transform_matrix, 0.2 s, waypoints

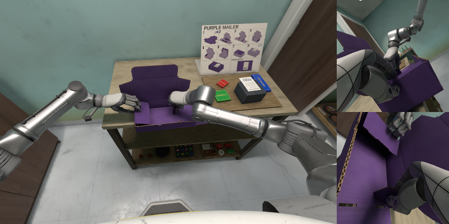R 631 -88 862, 35 0 -94, 42 89 15, 0, tips 18 45 132, 18 57 135, 7 49 68, -11 47 60. L 592 125 898, 1 -63 -78, -2 78 -63, 24, tips 17 -43 132, 25 -83 135, 7 -83 135, -11 -78 131. Base. Head -5 52. Camera 128 -5 1477, 61 -6 -79, -9 -100 0
right matrix: -0.835 0.423 0.351 0.631 0.450 0.893 -0.004 -0.088 -0.315 0.154 -0.936 0.862; gripper: 0.000; thumb: 0.018 0.045 0.132; index: 0.018 0.057 0.135; middle: 0.007 0.049 0.068; ring: -0.011 0.047 0.060
left matrix: -1.000 -0.025 0.014 0.592 -0.028 0.780 -0.625 0.125 0.004 -0.625 -0.780 0.898; gripper: 0.024; thumb: 0.017 -0.043 0.132; index: 0.025 -0.083 0.135; middle: 0.007 -0.083 0.135; ring: -0.011 -0.078 0.131
base: 0.000 0.000 0.000
head: -0.092 0.915

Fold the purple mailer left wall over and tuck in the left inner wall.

right matrix: -0.837 0.426 0.343 0.630 0.450 0.893 -0.009 -0.089 -0.310 0.147 -0.939 0.854; thumb: 0.027 0.076 0.115; index: 0.024 0.029 0.121; middle: 0.007 0.048 0.068
left matrix: -1.000 -0.024 0.016 0.593 -0.028 0.770 -0.637 0.123 0.003 -0.637 -0.771 0.898; gripper: 0.007; thumb: 0.019 -0.051 0.129; index: 0.025 -0.080 0.135; middle: 0.007 -0.080 0.135; ring: -0.011 -0.076 0.131
